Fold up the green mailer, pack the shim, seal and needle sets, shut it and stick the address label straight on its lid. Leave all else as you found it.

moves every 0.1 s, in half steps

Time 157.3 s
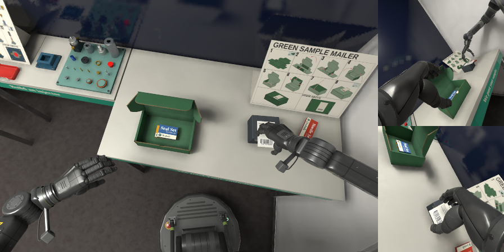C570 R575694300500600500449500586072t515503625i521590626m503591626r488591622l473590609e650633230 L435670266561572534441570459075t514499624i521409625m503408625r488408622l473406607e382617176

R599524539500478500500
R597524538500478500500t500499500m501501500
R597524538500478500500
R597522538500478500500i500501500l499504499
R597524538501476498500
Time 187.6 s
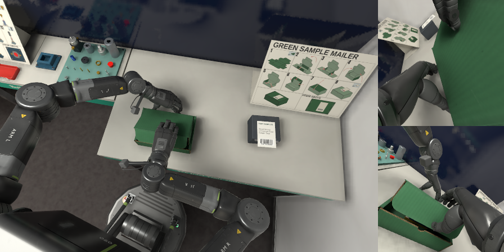C570 R477695308508590544515455588057t515510624i521582625m504583625r487581622l473582609e543666233 L475718344500600500401500512096t515512623i521394624m504394625r487393622l472396602e386644317

R499510502528500495500t500508500i500495500m500497500r500495500l500496500e497522486
R498508504526500496500i500495500m500496500r500496500l500496500e495522487
R499506502526500496500t501505499i500495499m500496499r500495500l500496500e496520485
R500508500523500497500t501506499i500495499m500496499r500499500l500496500
R500506500514500497500t501506500i500495500m500497500r500499500l500497500
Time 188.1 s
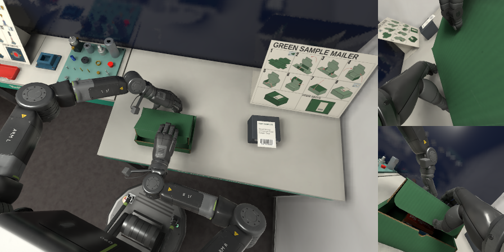C570 R477697309511577563513436575046t515516624i521577625m504578625r487576622l473576609e542671229 L475718344500600500401500512096t515512623i521394624m504394625r487393622l472396602e386645318

R498504499m500497500r500498500
R498508495498500499500t500505500i500495500l500498500
R498518490493500501500t501506499i500494499m500497500l500498500
R498520490488500503500t501507499m500497500r500498499l500498500
R498518490481500505500
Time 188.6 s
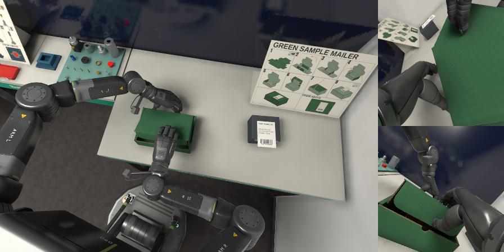C570 R477699308511577563513436576042t515518624i521575625m504575625r487574622l473573609e542672228 L475718344500600500401500512096t515512623i521394624m504394625r487393622l472396602e386645318

R499512493472500505500r500499500
R498508495467500505500e503478519
R497506492470500504500m500498500e502478520
R495506487470500504500t500503500i500498500
R494508484472500505500t500499500i500499500m500499500
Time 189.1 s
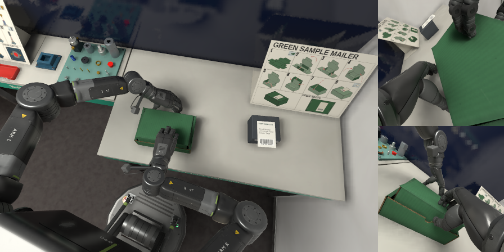C570 R477703305507592538516461591036t516523624i521573625m504575625r487573622l473572609e542668232 L475718344500600500401500513096t515512623i521394624m504394625r487393622l472396602e386645318

R494506484474500504500t500497500i500501500
R496514485474500504500t500496500i500502500m500500499r500501500l500501500
R497520488476500505500t500496500i500502500m500501499r500502500l500502500
R498524490483500504500t500496500i500503500m500501500r500503500l500503500
R498520495
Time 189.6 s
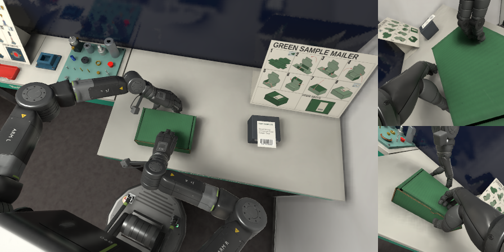C570 R475707301503598518517482597044t516518624i521576625m504578625r487575622l473574609e542667234 L475718344500600500401500512096t515512623i521394624m504394625r487393622l472396602e386645318

R499512497
R501504498
hold
hold
R508464492t500501500i500499500m500498500r500499500l500499500e511476505 L499470513t500498501i500502501m500501500r500502500l500501501
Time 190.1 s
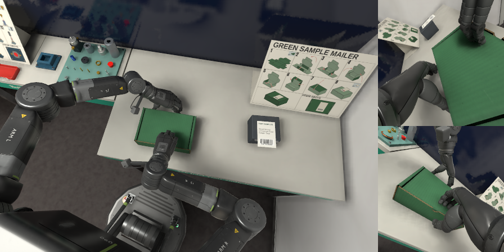C570 R475709301503598518517482597046t516516624i521576625m504578625r487576622l473575609e541668233 L475718344500600500401500513096t515512623i521394624m504394625r487393622l472396602e386645318

R517430486t499503500i500498500m500497500l500502500e523458503 L496444524t500496501i500504501m500503500r500503500l500502501
R537432481500500500500t500505500m500499500 L491436520t500495502i499506502m500501500r500504500l500503501
R552458477t500514498i499494499m500497499r500497500l499500500 L486446507t500485503i499510502m500504500r500505500l500504502
R560472478t500503500i500497500m500496500l500499500 L483450499501500503500t500497500i500501499m500505500l500501501
R562476479t500507499i500496500m500496500r500496500l500496500 L479454497t500498500i500500499m500505500r500505500l500502502
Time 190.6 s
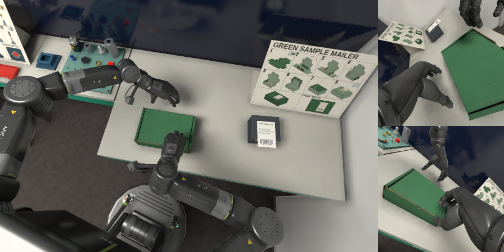C570 R486696296503598517517483597031t516526623i521571624m504574625r487573622l472575609e551659227 L472704348500600500401500512085t515502626i521405627m504399625r487400622l472400604e383637319

R563478482t499497501i500501501m500499500r500498500l500498500 L477458497500500504500t500502499i500499499m500505500l500499500
R563480482t500501501i500497501m500495500r500495500l500495500e537464440 L473464497499500506500i500504500m500505500r500505500l500502501
R561480481i500496500 L471468496501500507500m500505500l500503501
R556480481i500496500 L467468494500502509500t499500499i500504500m500505500r500505500l500504502
R534486487t501508499i500495499 L466470492500502509500t500497499i500503499m500504500l500504502
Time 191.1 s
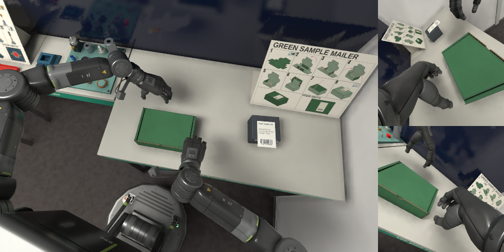C570 R503691291503598517517483597027t515526624i521568625m504568625r487568622l472570609e560650210 L465695347494600501401494513081t515503625i521407626m504406625r487406622l473405607e377630319

R511494494t499500500i500499500 L466472492500502509500i500503500m500505500r500505500l500504502
Rt500499500i500501500 L466472492500500509500t500496500i500504500
L466472492500500509500t500494500i500505500m500505500r500505500l500504501
L466472492501500512500t500494500l500504501
L468474493502502510500t500495500
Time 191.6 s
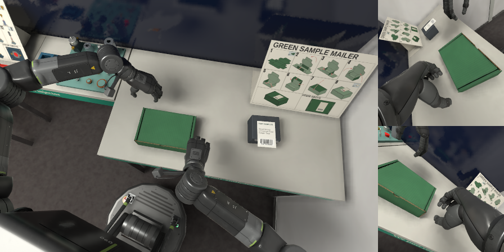C570 R504691291503598517517483597026t515527624i521567625m504568625r487567622l472570609e561649208 L456688345485599502402485513067t515496624i521413625m504413625r487413621l473411609e371623318

L480484496t500494500i500503500m500502500l500501500
L493494497499500502500t500487500i500508500m500504500
Lt500499500i501500500m499500500
Lm500499500
Li500496500
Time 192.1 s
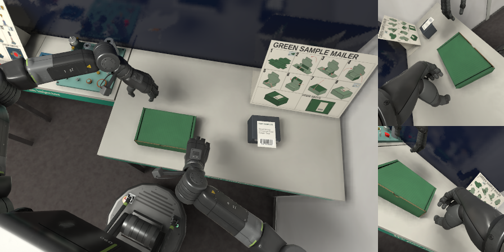C570 R504691290503598517517483597026t515527624i521568625m504568625r487567622l472570609e561649208 L454686345483598502402483514059t515489624i521416625m504415625r487413622l473412609e369622318

hold
hold
R496498498
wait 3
R500498500
R499494508504500502500
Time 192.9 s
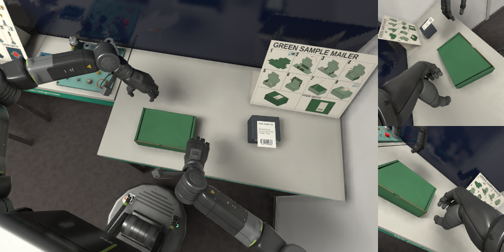C570 R504691291503598517517483597026t515527624i521568625m504568625r487567622l472570609e561650209 L454686345483598502402483514062t515492624i521415625m504415625r487413622l473412609e370622318

R497488521511500505500
R498480534516500509500e496514498
R500472546523500512500e493524495
R504462556530502515500e492530492
R511454564535502515500e491534490
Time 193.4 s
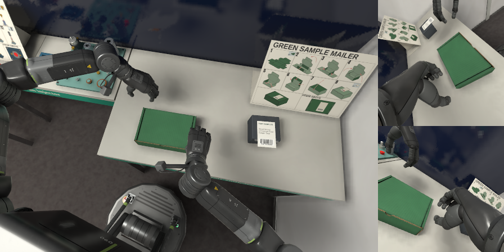C570 R504686300496595531519470594026t515527624i521568625m504568625r487567622l472570609e559654208 L454686345483598502402483514062t515492624i521415625m504415625r487413622l473412609e370622318

R519448565539502515500e489540486
R532442566546502516500e485546480
R546440559546502514500e482548477
R563440550548504510500e482550472
R577448538548506506500e477554468
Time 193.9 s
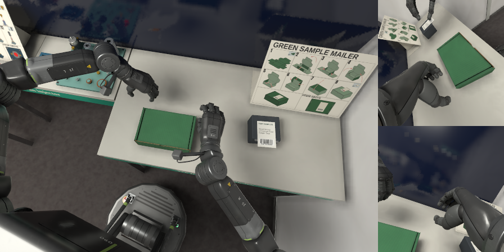C570 R514669320485572568527437573026t515527624i521568625m504568625r487567622l472570609e556665203 L454686345483598502402483514062t515492624i521415625m504415625r487413622l473412609e369622318

R590458524543506501500e474554465
R602472507539506495500e470552459
R608490488534506491500e470552454
R611510472528508486500e467550451
R608528458518508484500
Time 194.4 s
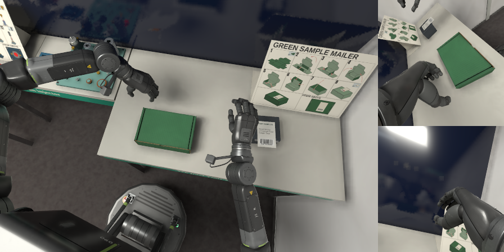C570 R542663321492547588526416547026t515527624i521568625m504568625r487567622l472570609e549678191 L454686345483598502402483514062t515492624i521415625m504415625r487413622l473412609e369622318

R604542447510506482500
R595556437504504480500
R586566428497504481500e465528450 L498498499
R578572423492502483500e467522451
R565574421489500486500e473516453
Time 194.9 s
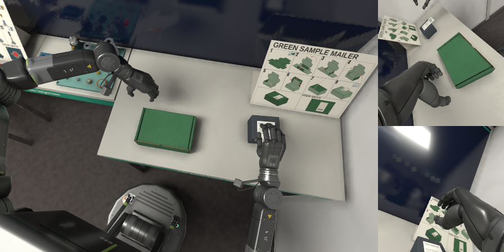C570 R566677306502545589514411544026t515527624i521568625m504568625r487567622l472570609e540686177 L454686345483598502402483514062t515492624i521415625m504415625r487413622l473412609e370622318

R555570424486500487500e477512457
R545562428485500489500e481506463
R534552436486500492500e483502469
R524540450489500495500e489502475 L498498499
R515526465493500497500e492500483
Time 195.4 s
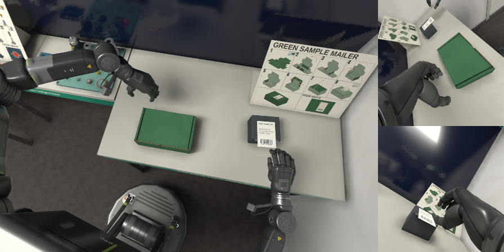C570 R579696285507556583505417555026t515527624i521568625m504568625r487567622l472570609e535688168 L454686345483598502402483514062t515492624i521415625m504415625r487413622l473412609e370622318

R506512481e498500490
R501502494498500499500e500498496
Re501500498
hold
hold
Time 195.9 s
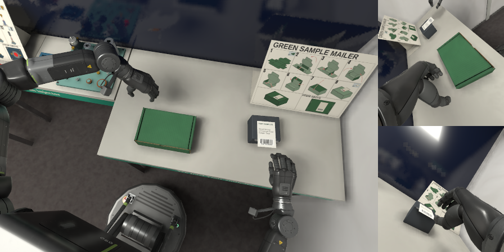C570 R581698283507557582505418557026t515527624i521568625m504568625r487567622l472570609e534688167 L454686345483598502403483514062t515492624i521415625m504415625r487413622l473412609e370622318

hold
hold
R496496500
hold
R497496501
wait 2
R500526526
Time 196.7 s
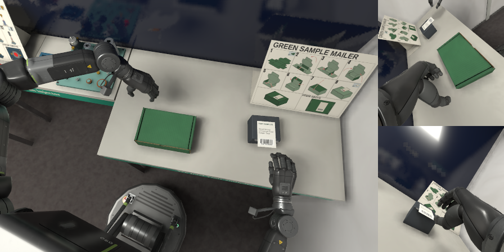C570 R580698283507557582505418557026t515527624i521568625m504568625r487567622l472570609e534688167 L454686345483598502403483514062t515492624i521415625m504415625r487413622l473412609e370622318

R503552554
R502552566
R501536562
R502518551
R501506538
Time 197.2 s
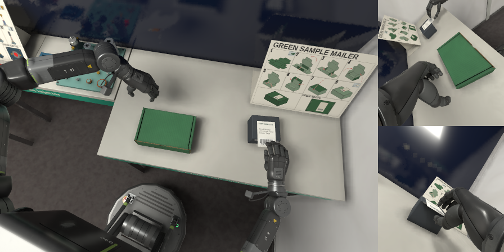C570 R581709297507557582505418557026t515527624i521568625m504568625r487567622l472570609e533693184 L454686345483598502403483514062t515492624i521415625m504415625r487413622l473412609e370622318

R498498519
R498496505
hold
Rt500502500i500498500m500498500r500497500l500497500
Rt500504500i500496500m500495500r500495500l500495500
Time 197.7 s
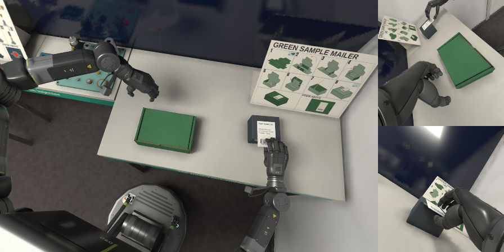C570 R582709301507557582505418557024t515528624i521567625m504567625r487566622l472568609e534693187 L454686345483598502402483514062t515492624i521415625m504415625r487413622l473412609e370622318

Ri500496500r500495500l500495500
Rt500504500i500495500m500495500r500495500l500495500
Rt500503500i500495500m500495500r500495500l500495500
Rt500503500i500495500m500495500r500495500l500495500
Rt499503500i500495500m500495500r500495500l500495500
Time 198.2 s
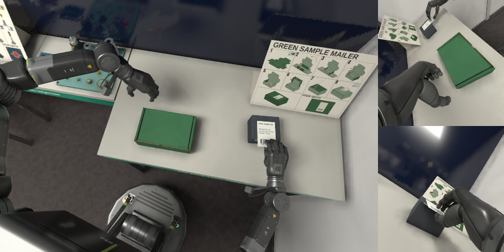C570 R582709301507557582505418557011t516533624i521559625m504559625r487558622l472560609e534693187 L454686345483598502403483514062t515492624i521415625m504415625r487413622l473412609e370622318

Rt499504500i500495500m500495500r500495500l500495500
Rt500504500i500495500m500495500r500495500l500495500
Rt500504500i500495500m500495500r500495500l500495500
Rt500504500i500495500m500496500
Rt501505499i500497499m500498499r500496500l500496500
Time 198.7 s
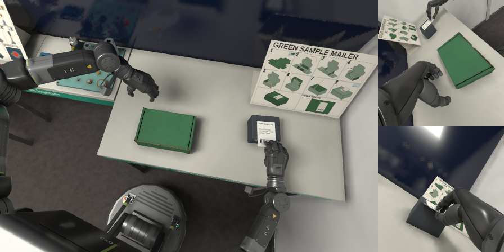C570 R582709301507557582505418557002t515536625i521553626m504553626r487551622l472553609e534693187 L454686345483598502403483514062t515492624i521415625m504415625r487413622l473412609e370622318

Rt502520492i499490495m500495497
Rt504532484i498484492m501491495r501495498
Rt505534481i498482490m501490494r502493497
Rt505532483i500481491m501488494r502492496l500499500
R499500497
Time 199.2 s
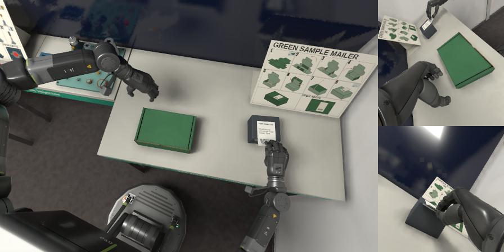C570 R582708301508557582504418557000t516541623i521552625m504552625r488551622l472550609e534693187 L454686345483598502402483514062t515492624i521415625m504415625r487413622l473412609e370622318

R498484495
R497464492r501493496
R497432488t503531483m501491495
R497408488i498481490m501491495r500497499e539458460
R497392488e548444460
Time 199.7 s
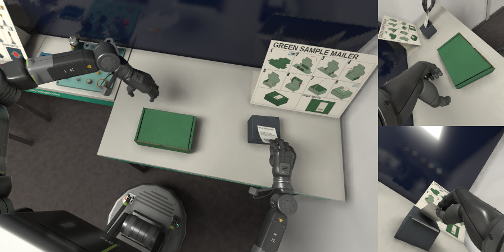C570 R582692299507557582505418557000t516543622i521552625m504551625r488544619l472550609e540687180 L454686345483598502403483514062t515492624i521415625m504415625r487413622l473412609e370622318

R496396489t502528485i498480490r500501501e549436463
R496432494
Rm501490494r500499500
hold
hold
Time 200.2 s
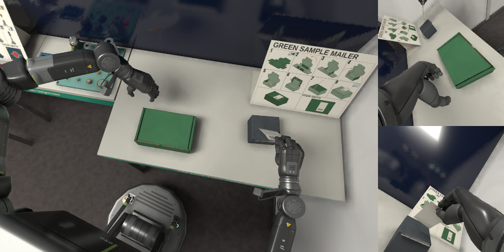C570 R581682298507558581505418557000t516543622i521553625m503551625r488544620l472550609e546678175 L454686345483598502403483514062t515492624i521415625m504415625r487413622l473412609e370622318

R498496499
hold
R499496497
R499496497
Rt501527485i498479489r500499500
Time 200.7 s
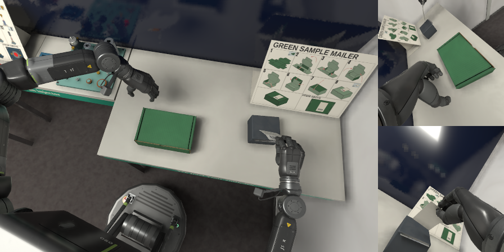C570 R582681298507557582505418557000t516543622i521553625m503551625r488544620l472550609e546678175 L454686345483598502403483514062t515492624i521415625m504415625r487413622l473412609e370622318

hold
hold
R453496508 L503500497t500499500i500501500m500501500r500502500l500501500
R406496516499500497500 L511502496t500498500i500502500m500503500r500503500l500502500
R386496520500500496500 L515504496t500493500i500503500m500502500l500502500
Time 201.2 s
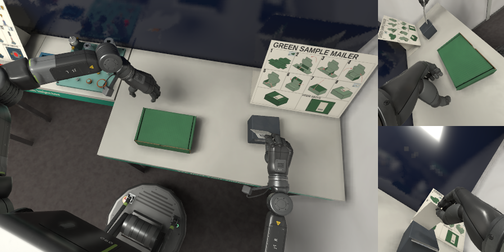C570 R569681300508558581504418558000t516543622i522552625m503551625r488543620l472550609e547677173 L456687345483598502403483514059t515490624i521416625m504416625r488416622l473414609e371622318

R386496520500500496500 L514504497t500498500m500502500r500502500l500502500
R388496521 L514502497t500494500i500503500m500502500r500502500l500502500
R389496519501500498500t500527486m502489493 L515502496t500488499i500507500m500505500r500503500l500503500
R389498519499500497500e519482530 L513504495t500498500i500501500m500501500l500502500
R389498519500500496500e513494541 L512504497t500493500i500505500m500503500r500503500l500502500
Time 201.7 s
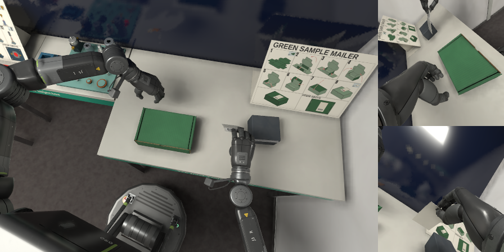C570 R543681306509558581503418558000t516543622i522552625m503551625r488543620l472550609e552670176 L460688344483598502403483514044t515480624i521422625m504420625r488419622l473417609e375623319

R389498519 L514502497t500505500i500499500m500501500
R389498519499500497500 L515502496t500503500i500501500m500503500r500502500l500502500
R389496519499500497500 L515504496
R387496518500500496500 L515504496t500500501i500502500m500502500r500502500l500503500
R386496520e462548566 L513502495t500495500r500502500
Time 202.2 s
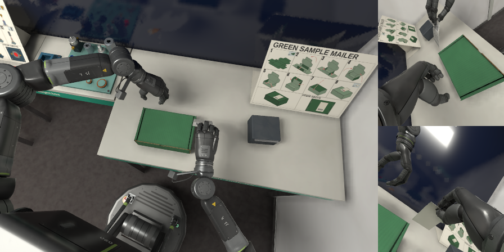C570 R511681312512558581500419558000t516543623i522552625m504551625r488543620l472550609e548679190 L465689343483598502403483514045t515484625i521423625m504423625r488422622l473420609e379623319

R388496521499500497500e456546570 L513502495t500498500i500502500m500502500r500502500l500502500
R389498519499500497500e445548570 L515502496t500494499i500503500m500502500r500502500
R393502519499500497500e437548564 L515504496t501488498i500507499m500504499r500503500l500502500
R408518515e436544546 L515502496t500499500i500501500m500501500
R429536508501500498500e444538523 L515502496t500494499i500504499m500503499r500503500l500503500
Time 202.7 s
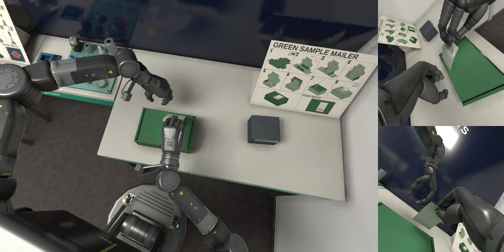C570 R484684317514558580499419559000t516543623i522552625m504551625r488543620l472550609e533691207 L469691342483598502402483514033t516475624i521428625m504426625r488425622l473423609e383624319

R456548485 L516502494t499505501i500499501m500501501
R482552466 L517504492
R493556460 L521512472
R497554468t499526486i497479489m501488493 L524522450
R496550479e495506472 L525528439
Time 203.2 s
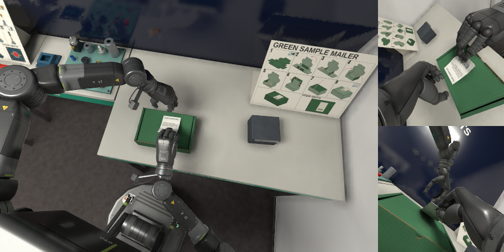C570 R479699310514558581498419558000t515543622i521552625m502551625r488543620l472550609e526698199 L474695335483598502403483514036t515478624i521427626m504427626r488427622l473425609e387625319

R499544488 L520526443
R498526495i498478489m504487493 L513514464
L504504486
L499498497
L498498499
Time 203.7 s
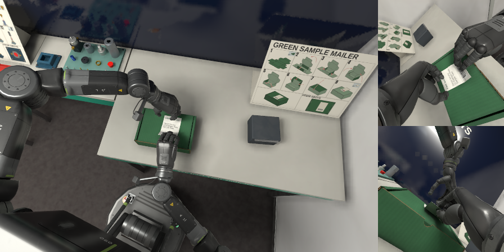C570 R479703309514558581498419558000t515543622i520552625m502550625r488543620l472550609e525698197 L477698329483598502402483514036t515478624i521427626m504427626r488427622l473425609e389625319

hold
R503498503
R506498507
R504498506
L498502499
